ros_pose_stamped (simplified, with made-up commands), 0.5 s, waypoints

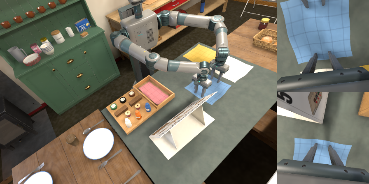R 730 102 14, 0 -1 -100, -98 -20 0, 48. L 690 297 14, 0 0 -100, -98 -20 0, 48. Base. Camera 1268 -492 985, -64 16 -75, 44 88 -19
right_pose: {position: {x: 0.7300, y: 0.1024, z: 0.0136}, orientation: {x: 0.775, y: -0.632, z: 0.001, w: 0.003}}
right_gripper: {position: 0.0481}
left_pose: {position: {x: 0.6901, y: 0.2966, z: 0.0137}, orientation: {x: 0.776, y: -0.631, z: 0.001, w: 0.001}}
left_gripper: {position: 0.0479}
base: {forward: 0.0000, left: 0.0000, turn_left: 0.000}

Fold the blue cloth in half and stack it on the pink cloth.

right_pose: {position: {x: 0.7296, y: 0.1026, z: 0.0114}, orientation: {x: 0.775, y: -0.632, z: 0.000, w: 0.003}}
right_gripper: {position: 0.0451}
left_pose: {position: {x: 0.6897, y: 0.2973, z: 0.0113}, orientation: {x: 0.776, y: -0.631, z: 0.001, w: 0.001}}
left_gripper: {position: 0.0449}
base: {forward: 0.0002, left: -0.0001, turn_left: 0.000}
